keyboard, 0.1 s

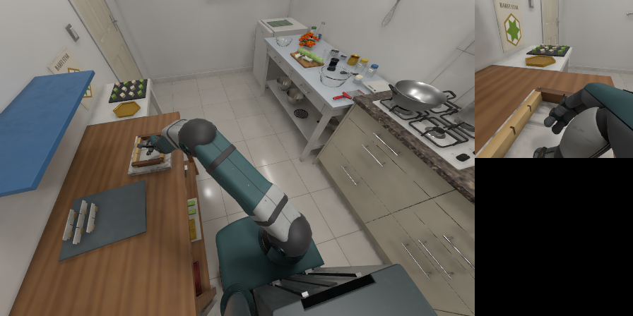R -477 667 532, -65 75 -11, -18 -2 98, 30, tips 15 24 125, 23 69 126, 7 69 125. Base. Camera 753, 0 81 58, 100 0 0

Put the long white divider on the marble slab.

> a6 r1 s9 i1 q2 l1 x6 thumb 0 6 0 index 0 -6 0 middle 0 -5 0
